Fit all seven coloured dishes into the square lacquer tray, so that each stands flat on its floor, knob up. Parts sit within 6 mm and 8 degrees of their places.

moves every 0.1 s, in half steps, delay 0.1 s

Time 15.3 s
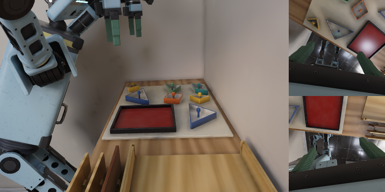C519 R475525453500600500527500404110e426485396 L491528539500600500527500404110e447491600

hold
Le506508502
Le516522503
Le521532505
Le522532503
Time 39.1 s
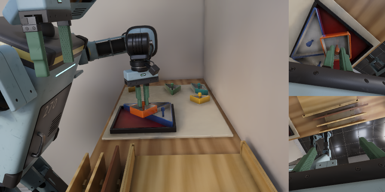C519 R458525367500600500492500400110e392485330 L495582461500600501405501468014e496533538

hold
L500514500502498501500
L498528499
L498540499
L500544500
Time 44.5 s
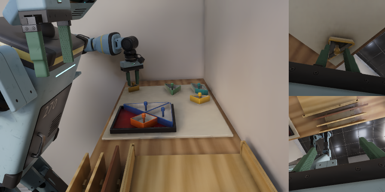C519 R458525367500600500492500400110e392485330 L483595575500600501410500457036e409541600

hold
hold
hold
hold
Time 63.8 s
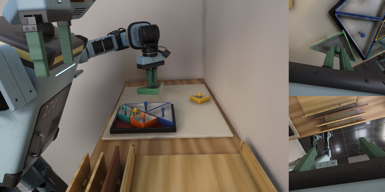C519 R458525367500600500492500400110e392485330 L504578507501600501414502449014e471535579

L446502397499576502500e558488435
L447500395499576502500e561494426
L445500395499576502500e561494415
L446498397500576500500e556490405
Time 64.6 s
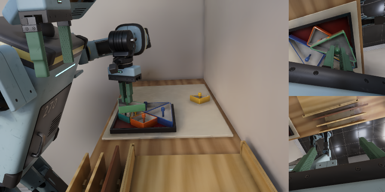C519 R458525367500600500492500400110e392485330 L480579463501600500418501557014e495532541

L486512474500520500500
L496512492500508500500
hold
hold
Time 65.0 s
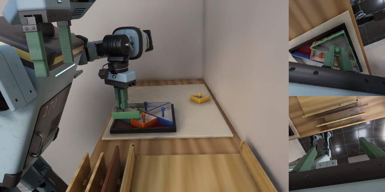C519 R458525367500600500492500400110e392485330 L477581458500600500427500568014e497533533

hold
L500514500501498498500
L501530503
L501540503
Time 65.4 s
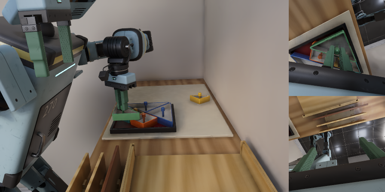C519 R458525367500600500492500400110e392485330 L477585458501600501426500567014e497535533

L500544500
L500538500
L500526500
hold
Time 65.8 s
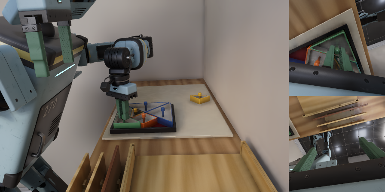C519 R458525367500600500492500400110e392485330 L477592458501600500426500567014e497540533

L498502499
hold
hold
L500500500
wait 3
L500500500500500500522
hold
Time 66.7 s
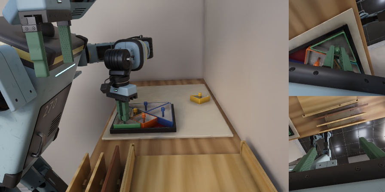C519 R458525367500600500492500400110e392485330 L477593458501600500426500567014e497540533

hold
hold
hold
hold
L502486501
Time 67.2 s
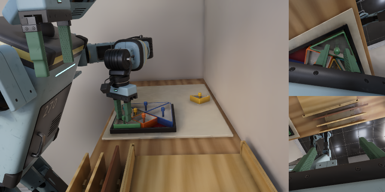C519 R458525367500600500492500400110e392485330 L477593458501600500426500567036e497540533

L505470504498496499500
L523464519498482499500
L545466534500466500500
L571478552500448500500
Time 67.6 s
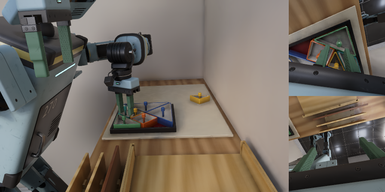C519 R457525367500600500492500400110e392485330 L481587461501600500420501560036e497538536

L594492566500434500500
L602500573500428500500
L603500575500426500500e472496556
L603500575500426500500
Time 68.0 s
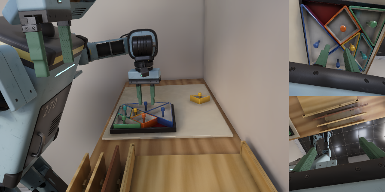C519 R458525367500600500492500400110e392485330 L501585475501600500401501514036e492537550

L604500574501426498500
L604502574502424501500
L606500574500424500500
L606500574501426498500e496494507
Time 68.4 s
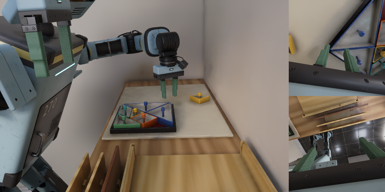C519 R458525367500600500492500400110e392485330 L525585491500600501410500457036e487537558

L603500575501426498500
L602500573501426498500
L598502567501430498500
L579508552501444498500
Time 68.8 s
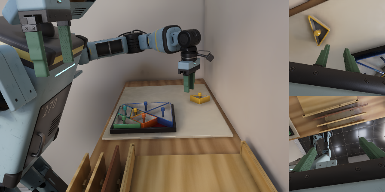C519 R457525367500600500492500400110e392485330 L548585508500600501447501415036e488537558

L557514536501460498500
L530518519501480498500
L511516504501494498500
L503510499
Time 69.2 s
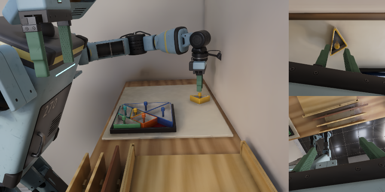C519 R458525367500600500492500400110e392485330 L558588515500600501470501405036e491538553

hold
hold
hold
L498514499
L498528499499500502500
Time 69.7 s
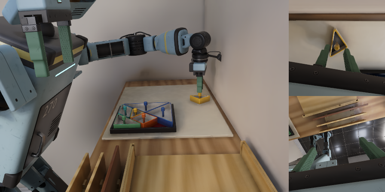C519 R458525367500600500492500400110e392485330 L558589515500600501470501405036e491539553

L500528500
L501520498500500500500
hold
hold
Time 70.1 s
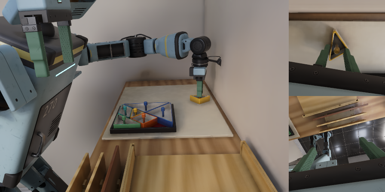C519 R458525367500600500492500400110e392485330 L558595514499600501470501405036e491542552

hold
L500500500
L500500500500500500472
hold
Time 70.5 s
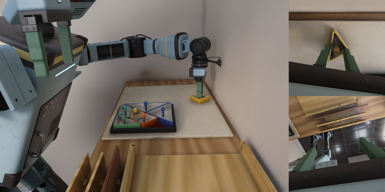C519 R458525367500600500492500400110e392485330 L558595514500600501470501405031e491542553

hold
hold
hold
hold
L500484500e500484500
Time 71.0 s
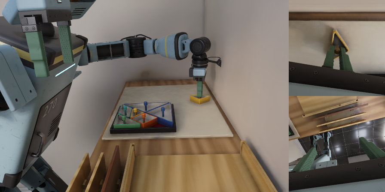C519 R458525367500600500492500400110e392485330 L558595514500600501470501405014e491542553

L497464497500504500500
L490444486500518500500
L479436474500536500500
L468444457500554500500
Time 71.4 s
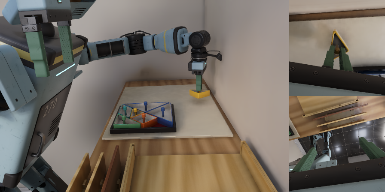C519 R458525367500600500492500400110e392485330 L556586512500600501461501408014e491537553

L461460448500568500500
L458480443500576500500e501490498
L456494443500576500500e501494498
L454500442499576502500e502496494
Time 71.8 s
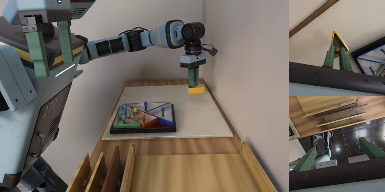C519 R458525367500600500492500400110e392485330 L546579500501600501416501446014e490534553

L455500440499578502500
L457500441500578500500
L456502443500576500500
L456498443500576500500
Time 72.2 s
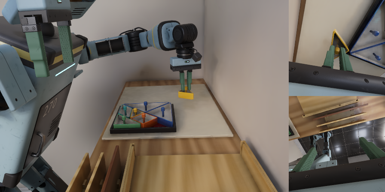C519 R458525367500600500492500400110e392485330 L537579488501600501400501495014e491534551

L454500442500578500500
L456500443500578500500e510496476
L456500443499576502500e512496470
L454498442499576502500e510496470
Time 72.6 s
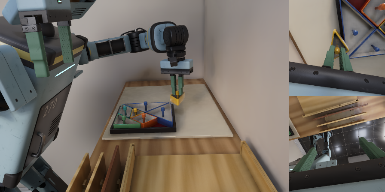C519 R458525367500600500492500400110e392485330 L526579474501600500419500558014e494534545

L457498441500576500500
L457500441500576500500
L456502443500576500500
L456498443500576500500
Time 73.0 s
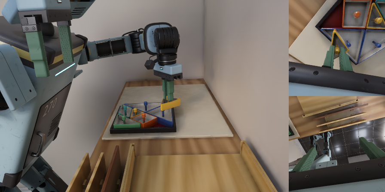C519 R458525367500600500492500400110e392485330 L516579461500600500465500594014e496534536

L457500447500572500500
L466506457500558500500e507500467
L479510469500540500500e505498474
L489512483500522500500
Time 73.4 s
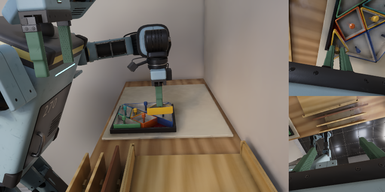C519 R458525367500600500492500400110e392485330 L509579452500600500506500600014e498535530

L496514494
L498510499499502502500
hold
hold
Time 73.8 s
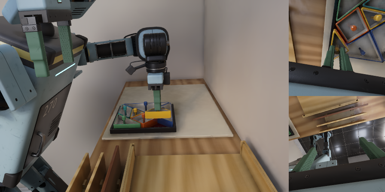C519 R458525367500600500492500400110e392485330 L507582451500600500513500599014e498536528

L499512502
L499526502501500503500
L499540502
L500544500
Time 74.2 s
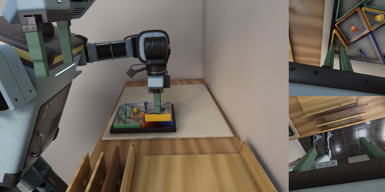C519 R458525367500600500492500400110e392485330 L507586451498600500513500599014e498538528

L500538500
L500526500
L500512500
hold
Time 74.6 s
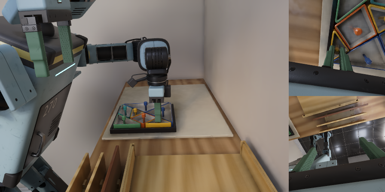C519 R458525367500600500492500400110e392485330 L507593451499600500513500599014e498542528

hold
L500502500500502500522
hold
hold
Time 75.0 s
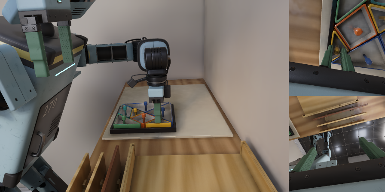C519 R458525367500600500492500400110e392485330 L507593451499600500514500599028e498542528

hold
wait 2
L500478500
L499456502
L499440508
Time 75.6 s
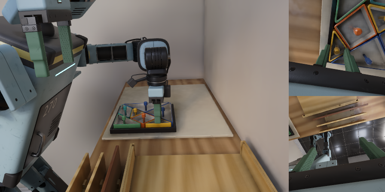C519 R458525367500600500492500400110e392485330 L507590451499600500514500599036e498540528

L500432519e496462518
L501424540e491454533
L501420559
L499422570e477448560
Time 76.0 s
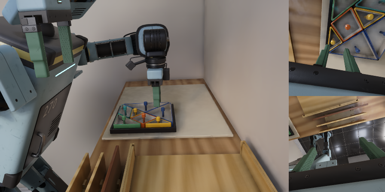C519 R458525367500600500492500400110e392485330 L508574458499600500514500599036e496531535

L499430570e472446562
L500436555e476452547
Re500500500 L500450538e477452530
L500472519e484464516
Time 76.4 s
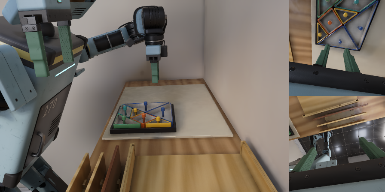C519 R457524367500600500492500400110e392485330 L508560470499600500514500599036e492523545

Le495486502
hold
hold
hold
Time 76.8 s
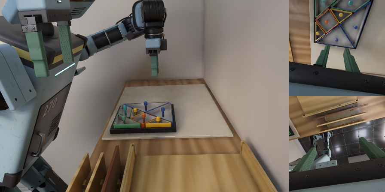C519 R458525367500600500492500400110e392485330 L508557473499600500514500599036e490518547

hold
hold
hold
hold
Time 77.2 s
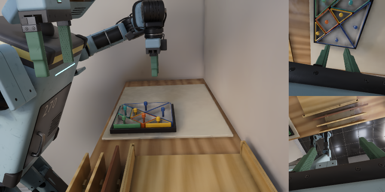C519 R458525367500600500492500400110e392485330 L508557473499600500514500599036e490518546

hold
hold
hold
hold
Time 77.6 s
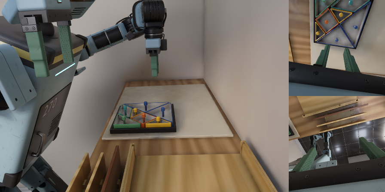C519 R458525367500600500492500400110e392485330 L508557473499600500514500599036e490518546

done
